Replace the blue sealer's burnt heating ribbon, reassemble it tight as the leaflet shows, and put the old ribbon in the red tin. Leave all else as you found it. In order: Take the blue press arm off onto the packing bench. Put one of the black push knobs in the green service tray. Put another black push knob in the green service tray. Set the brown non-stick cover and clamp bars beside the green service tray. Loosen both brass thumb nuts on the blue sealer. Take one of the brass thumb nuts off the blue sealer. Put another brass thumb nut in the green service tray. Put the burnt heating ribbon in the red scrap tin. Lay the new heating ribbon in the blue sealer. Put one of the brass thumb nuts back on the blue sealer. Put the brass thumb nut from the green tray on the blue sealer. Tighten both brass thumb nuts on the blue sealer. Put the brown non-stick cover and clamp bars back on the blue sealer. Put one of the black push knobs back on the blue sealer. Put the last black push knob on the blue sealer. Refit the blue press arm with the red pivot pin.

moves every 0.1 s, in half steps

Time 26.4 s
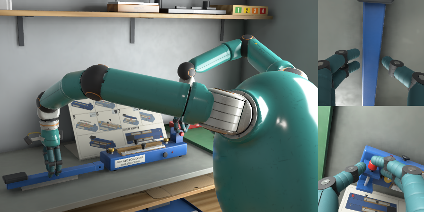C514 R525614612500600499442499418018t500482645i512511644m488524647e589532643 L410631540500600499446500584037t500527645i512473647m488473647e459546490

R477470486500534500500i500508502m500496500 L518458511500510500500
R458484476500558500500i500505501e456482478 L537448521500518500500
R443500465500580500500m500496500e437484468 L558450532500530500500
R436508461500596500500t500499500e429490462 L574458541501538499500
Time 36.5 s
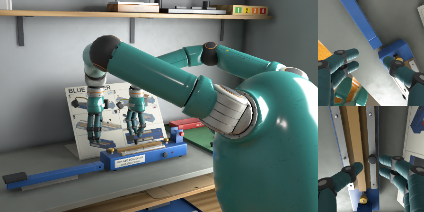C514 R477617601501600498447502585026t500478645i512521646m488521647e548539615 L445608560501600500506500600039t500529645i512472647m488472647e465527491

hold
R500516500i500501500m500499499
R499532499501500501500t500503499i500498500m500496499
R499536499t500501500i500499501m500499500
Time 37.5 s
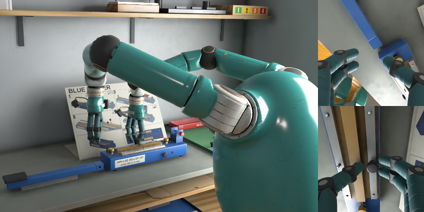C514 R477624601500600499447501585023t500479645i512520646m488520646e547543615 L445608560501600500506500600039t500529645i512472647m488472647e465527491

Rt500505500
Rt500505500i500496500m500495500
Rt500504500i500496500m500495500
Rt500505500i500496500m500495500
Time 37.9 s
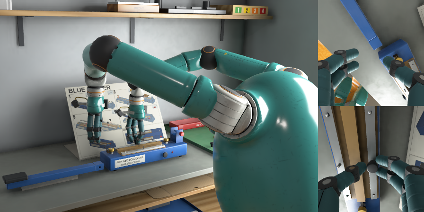C514 R477624601500600499447501585013t500484645i512515646m488515647e547543615 L445608560501600500506500600039t500529645i512472647m488472647e465527491

Rt500505500i500496500m500499500
Rt500499500i500496500m500501500
Ri500495500
Rt500506498i500497499m500495498
Rt500518493i500489495m500486495
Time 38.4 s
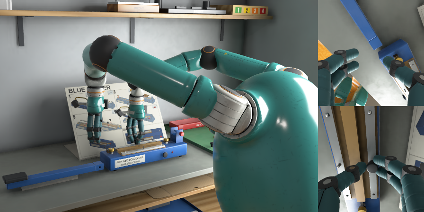C514 R477624601500600499447501585011t500485646i512512647m488515647e547543615 L445608560501600500506500600039t500529645i512472647m488472647e465527491

Rt500520491i500488494m500485494
Rt500520490i500486493m500484493
Rt500520490i500486494m500483493
Rt500520490
Rt500521489m500482492
R500498503
R500488503
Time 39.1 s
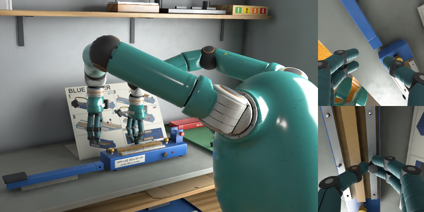C514 R477624601500600499447501585006t500488645i512509645m488514646e547543615 L445608560501600500506500600039t500529645i512472647m488472647e465527491

R500478503t500523488i500485493m500481492
R501466501t500525486i500483492m500478490
R507468505t500526484i500482491m500477489
R530470522e528466523
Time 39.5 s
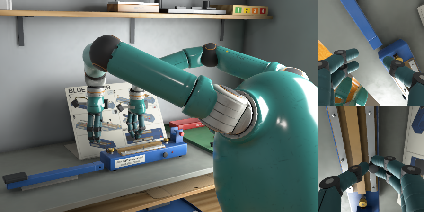C514 R478618602500600499447501585005t500489645i512509645m488514646e548540616 L445608560501600500506500600039t500529645i512472647m488472647e465527491

R556472542t500527484m500476488
R576476556i500481490
R586482560t500526485m500475488
R588486563e582468553
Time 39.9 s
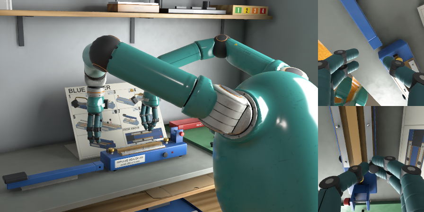C514 R493613612499600499447501585005t500489644i512509645m488514646e562532628 L445608560501600500506500600039t500529645i512472647m488472647e465527491

R587486562
R585486563501500499500
R590494565
R588500563
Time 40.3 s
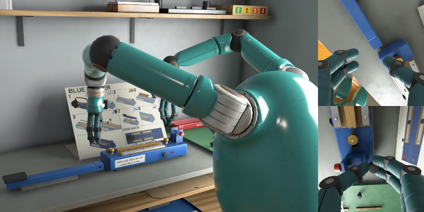C514 R512611626499600500447500585005t500489644i512509645m488514646e581527638 L445608560501600500506500600039t500529645i512472647m488472647e465527491

R585512563e583500530
R581532559e572508524
R576548556e565518522
R572558554e558524520
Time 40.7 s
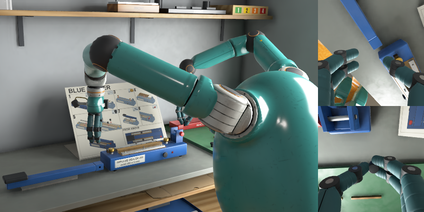C514 R530616639499600500447500585005t500489644i512509645m488514646e598529644 L445608560501600500506500600039t500529645i512472647m488472647e465527491

R573564553e554530519
R572562551e553528515
R568558549
R552560537
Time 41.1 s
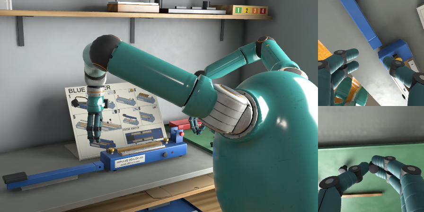C514 R545630650500600500447500585005t500489644i512509645m488514646e610535647 L445608560501600500506500600039t500529645i512472647m488472647e465527491

R533556525
R513538512
R504520504501500499500
hold
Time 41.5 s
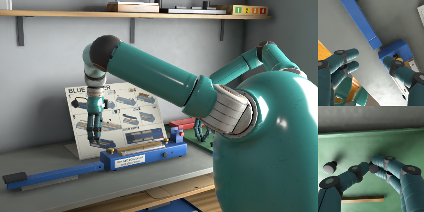C514 R550639654500600500447500585005t500489644i512509645m488514646e612539648 L445608560501600500506500600039t500529645i512472647m488472647e465527491

Ri500482491m500475487
hold
hold
Rt500514493i500491496m500487494
R501500499t500501500i500499500m500500501
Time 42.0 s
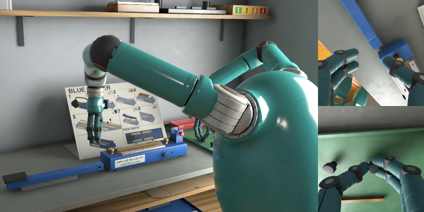C514 R550639654500600500447500585005t500489644i512509645m488514646e611539648 L445608560501600500506500600039t500529645i512472647m488472647e465527491

Rt500498500i500501500m500501500
R500498500t500497500i500502500m500502500
R500490500t500497499i500503499m500503499
R500478500t500492500i500509500m500508500
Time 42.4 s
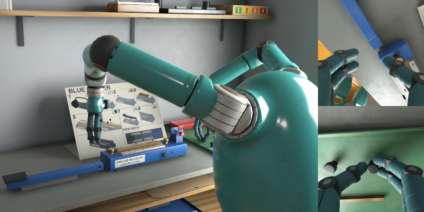C514 R550638654500600500447500585012t500485645i512512645m488517647e612539648 L445608560501600500506500600039t500529645i512472647m488472647e465527491

R500466500t500491501i500510501m500508500
R500460500t500493501m500504500
R499464499
R500472500m500499500
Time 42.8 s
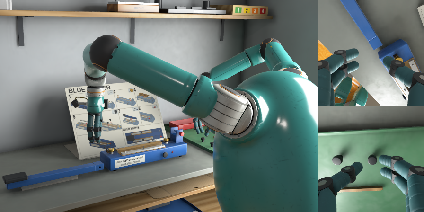C514 R550630653500600500447500585027t500477645i512521646m488523646e615536647 L445608560501600500506500600039t500529645i512472647m488472647e465527491

R500484500
R500494500
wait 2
Ri500501500
Rt500492503i500508503m500507503
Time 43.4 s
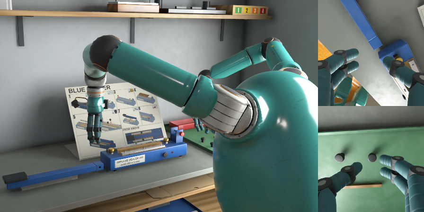C514 R550628654500600500447500585028t500477645i512522646m488522646e615535647 L445608560501600500506500600039t500529645i512472647m488472647e465527491

Rt500475505i500524504m500523504
Rt500460503i500536503m500536503
Rt500456498i500544498m500544498
Rt500469495
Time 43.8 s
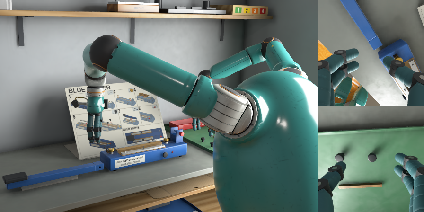C514 R550628654500600500447500585097t500441650i512555651m488555651e615535647 L445608560501600500506500600039t500529645i512472647m488472647e465527491

Ri500519496m500519496
hold
Rt500498499
R497498497t500503499i500497499m500497499
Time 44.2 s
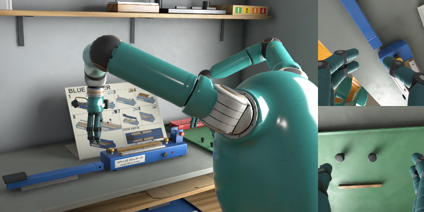C514 R550628654500600500447500585126t500425646i512573647m488574647e615535647 L445608560501600500506500600039t500529645i512472647m488472647e465527491

R482486486t500512500i500489500m500488500e486486496
R468472473t500512500i500489500
R453458462t500511500i500489500m500490500
R446452454t500507499i500490499m500490499
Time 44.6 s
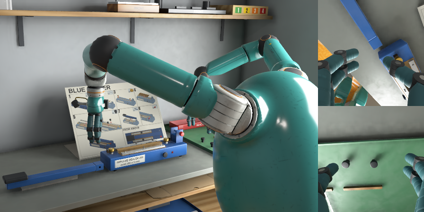C514 R543623648500600500447500585106t500438646i512562647m488562647e611532646 L445608560501600500506500600039t500529645i512472647m488472647e465527491

R442450453t500506499i500490499m500490499
R441454451499500501500t500505500i500489500m500490500e449472484
R438462448t500506500i500488498m500488499e442476482
R434474444t500507500i500487494m500488495
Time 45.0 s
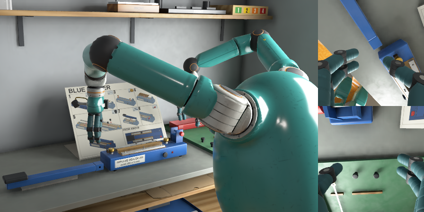C514 R530613637500600500447500585087t500444645i512549646m488549647e599527643 L445608560501600500506500600039t500529645i512472647m488472647e465527491

R431486441t500508500i500487490m500488492
R431494441t500509499i500487486m500487485
R431500441t500509496i500489489m500489488
R430500442t500509493i500490494m500490492e427498469
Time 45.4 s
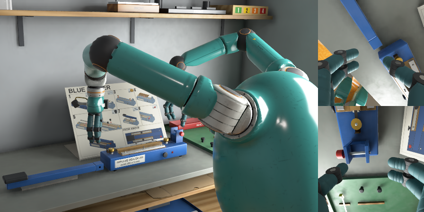C514 R515611624500600500447501585059t500455644i512531633m488532633e584527639 L445608560501600500506500600039t500529645i512472647m488472647e465527491

R433500442t500509489i500490498m500490497e428500465
R431500441t500512487i500494499m500494499e430506463
R431508441t500510491i500495500m500495500e430512460
R433520442499500501500t500508495m500496500e430520460
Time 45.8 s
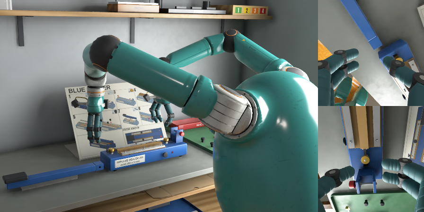C514 R500612612501600499447501585037t500469631i512523631m488524631e568528630 L445608560501600500506500600039t500529645i512472647m488472647e465527491

R434528444t500506499i500498500m500497500e434526459
R441538448t500506500e440532460
R454542460e450534464
R468544473t500505499i500498499m500499499e463532474
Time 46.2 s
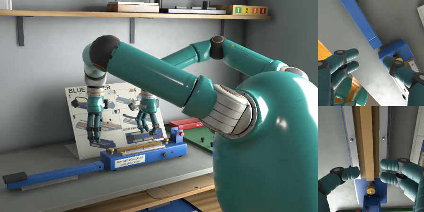C514 R488619601500600499447501585028t500475630i512521631m488521631e554534621 L445608560501600500506500600039t500529645i512472647m488472647e465527491

R482530486t500502500i500499500m500499500
Rt500501499i500498499m500498499
Rt500501500i500501500m500500501
hold
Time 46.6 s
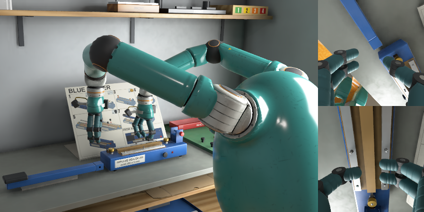C514 R485623599500600499447501585025t500478629i512520630m488520630e552537620 L445608560501600500506500600039t500529645i512472647m488472647e465527491

Rt500500501
hold
hold
R500512500
R501524499
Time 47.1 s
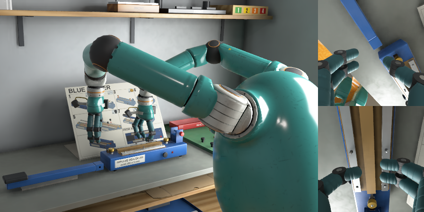C514 R485625599500600499447501585026t500478630i512521630m488521631e552537620 L445608560501600500506500600039t500529645i512472647m488472647e465527491

R501526499
R499522499
R499518499
R500516500
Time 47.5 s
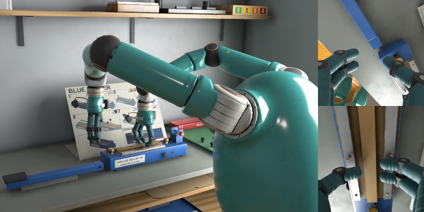C514 R485629599500600499447501585026t500478630i512521630m488521631e551540620 L445608560501600500506500600039t500529645i512472647m488472647e465527491

hold
hold
R500502500499498499500m500501500
hold
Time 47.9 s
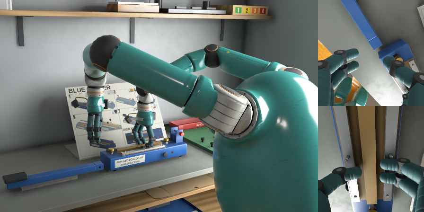C514 R485630599500600498446501584025t500478630i512521630m488520630e551541620 L445608560501600500506500600039t500529645i512472647m488472647e465527491

R500502500500500500500
hold
hold
R500500500i500500501
hold
R500498500
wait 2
Rt500504500i500495500m500496500
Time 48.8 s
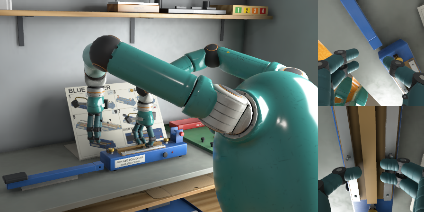C514 R486630599500600499446501584026t500478630i512521631m488521631e551541620 L445608560501600500506500600039t500529645i512472647m488472647e465527491

Rt500505500m500495500
Ri500494500m500495500
Rt500504500i500494500m500495500
Ri500495500m500495500
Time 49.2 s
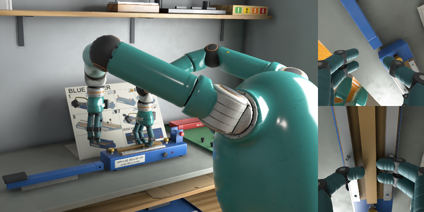C514 R485629599500600499446501584016t500483630i512515631m488516631e551541620 L445608560501600500506500600039t500529645i512472647m488472647e465527491

Rt500498500i500494500m500495500
Ri500500499m500495500
Rt500502498i500498498m500499499
Rt500504498i500498498m500499499
Rt500505498i500497499m500498499
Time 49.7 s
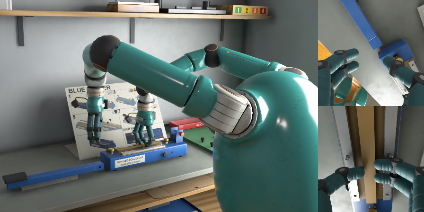C514 R485629599500600499446501584013t500482629i512513630m488513630e551541620 L445608560501600500506500600039t500529645i512472647m488472647e465527491

Rm500497499
Rt500505498i500496498
Ri500495498m500496498
hold
R500496500t500506497m500495498
R500490500
R500484500t500508496i500493497m500494497
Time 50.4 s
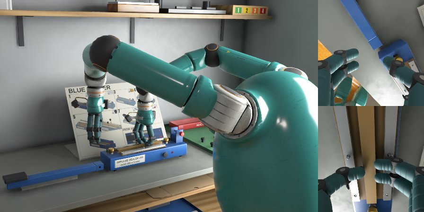C514 R485628599500600499446501584013t500483630i512513631m488512631e551541620 L445608560501600500506500600039t500529645i512472647m488472647e465527491

R500484500
Rt500509496i500492496m500493497
R500498500
Rt500510494i500491495m500492496
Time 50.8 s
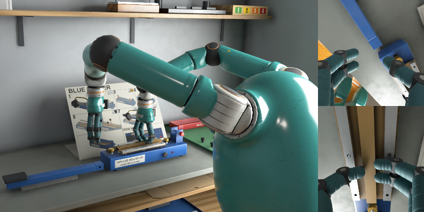C514 R485626599500600499446501584012t500483631i512512631m488512631e551540620 L445608560501600500506500600039t500529645i512472647m488472647e465527491

hold
R500498500t500512493i500491495
R500490500
R500482500t500513492i500490494m500491495
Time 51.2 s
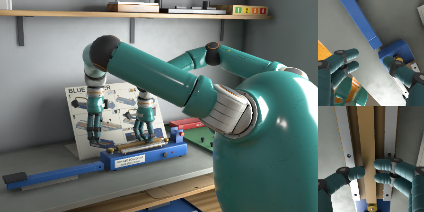C514 R485625599500600499446501584012t500483631i512512631m488512631e551539620 L445608560501600500506500600039t500529645i512472647m488472647e465527491

R501474501
R504470502
R519464512t500514491i500489494m500490495e521470511
R535464525e536464522
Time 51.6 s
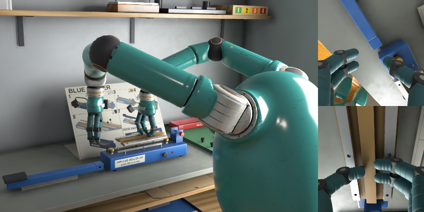C514 R488618601500600499446501584012t500483631i512512631m488512631e554535621 L445608560501600500506500600039t500529645i512472647m488472647e465527491

R546466531e546466531
R552472534e550470533
R554478537i500488493
R553480539
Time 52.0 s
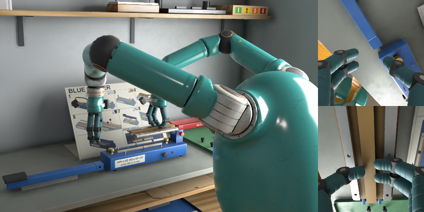C514 R500613608500600499446501584012t500483631i512512631m488512631e565528628 L445608560501600500506500600039t500529645i512472647m488472647e465527491

R554484537
R554490537
R556494539
R557498537e555490523
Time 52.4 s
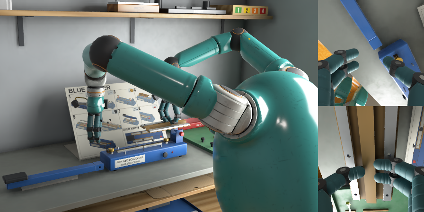C514 R512611617500600499446501584012t500483631i512512631m488512631e578526635 L445608560501600500506500600039t500529645i512472647m488472647e465527491

R557500537
R556498539
R556502539
R556502539
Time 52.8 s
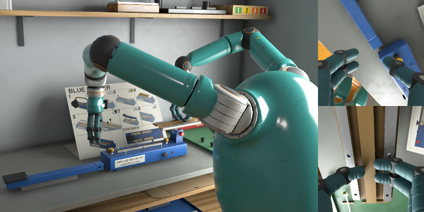C514 R524611625500600499446501584012t500483631i512512631m488512631e590525640 L445608560501600500506500600039t500529645i512472647m488472647e465527491

R557502537501500499500
R557502537e557498511
R556502539e559500509
R556504539t500515490e559506509
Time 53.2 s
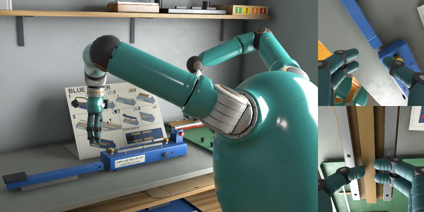C514 R536611633500600499446501584012t500483631i512512631m488512631e604525643 L445608560501600500506500600039t500529645i512472647m488472647e465527491

R556510539e559512509
R556510539e559512506
R556514536e556512503
R556520536e552512502
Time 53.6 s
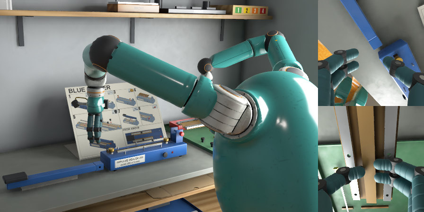C514 R549614641500600499446501584012t500483631i512512631m488512631e617528645 L445608560501600500506500600039t500529645i512472647m488472647e465527491

R553520536
R552524534
R552524534
R553524536
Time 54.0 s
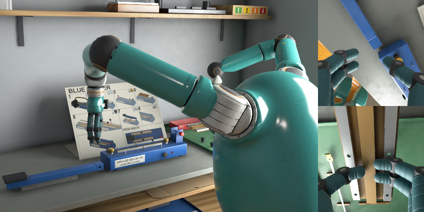C514 R560619649500600499446501584012t500483631i512512631m488512631e627532644 L445608560501600500506500600039t500529645i512472647m488472647e465527491

R553524536
R552524537
R553524536
R553524536t500515489m500491496
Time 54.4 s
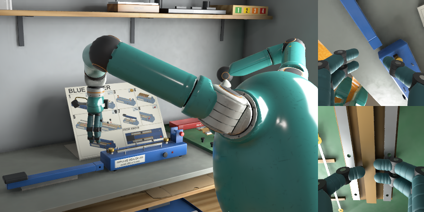C514 R570624656500600499446500584012t500483631i512512631m488512631e637535643 L445608560501600500506500600039t500529645i512472647m488472647e465527491

R552524534
R552524534
R552524534
R553526536
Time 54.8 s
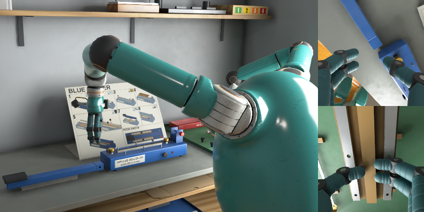C514 R583630665500600500446500584012t500483631i512512631m488512631e645538641 L445608560501600500506500600039t500529645i512472647m488472647e465527491

R552526534
R549528531
R538532525
R527536519
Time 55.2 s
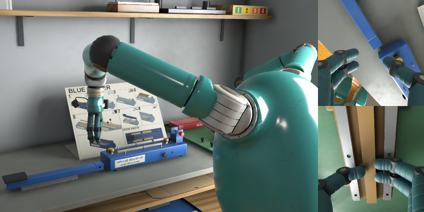C514 R593637671500600500446500584012t500483631i512512631m488512631e649540640 L445608560501600500506500600039t500529645i512472647m488472647e465527491

R512528511
R503518503
hold
hold
hold
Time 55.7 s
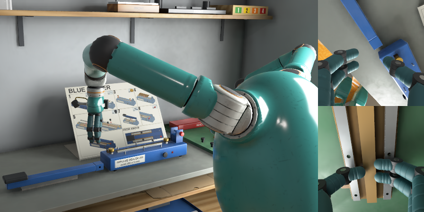C514 R594640672500600500446500584012t500483630i512513631m488513631e648541640 L445608560501600500506500600039t500529645i512472647m488472647e465527491

hold
R500504500t500508496i500493496m500495498
R500500500t500501500i500499500m500499500
Rt500498500i500501500m500502500
Rt500497500i500503500m500503500
Rt500495500i500505500m500505500
Rt500494500i500508500m500508500
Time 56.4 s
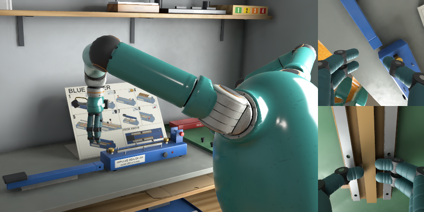C514 R594640672500600500446500584017t500480630i512515631m488515632e648541640 L445608560501600500506500600039t500529645i512472647m488472647e465527491

Rt500497499
R499498499m500504499
R500488500
R500476500t500501500
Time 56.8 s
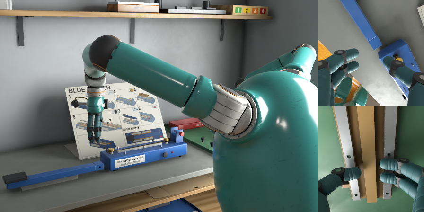C514 R594639672500600500446500584026t500477629i512521631m488521631e648540640 L445608560501600500506500600039t500529645i512472647m488472647e465527491

R501464499i500500499
R500458500
R500460500
R500468500
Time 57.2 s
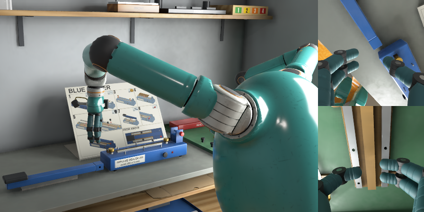C514 R594630672500600500446500584025t500478630i512521630m488521631e652540638 L445608560501600500506500600039t500529645i512472647m488472647e465527491

R500482500
hold
hold
hold
Rt500498502i500502502m500502502
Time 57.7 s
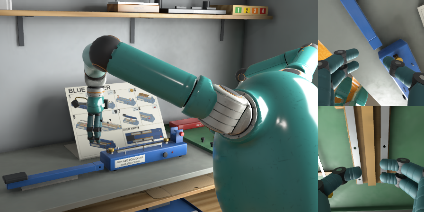C514 R594628672500600500446500584025t500478630i512521630m488521631e653540637 L445608560501600500506500600039t500529645i512472647m488472647e465527491

Rt500488511i500513511m500513511
Rt500469517i500533517m500533517
Rt500456514i500541514m500541514
Rt500463506i500537506m500537506
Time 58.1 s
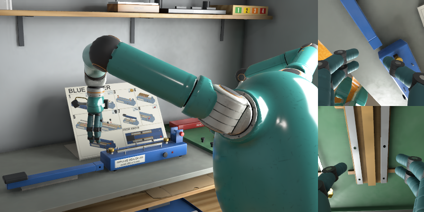C514 R594628672500600500446500584095t500443647i512555648m488555648e653540637 L445608560501600500506500600039t500529645i512472647m488472647e465527491

Rt500478500
Rt500488498i500514498m500513498
Ri500507499
hold
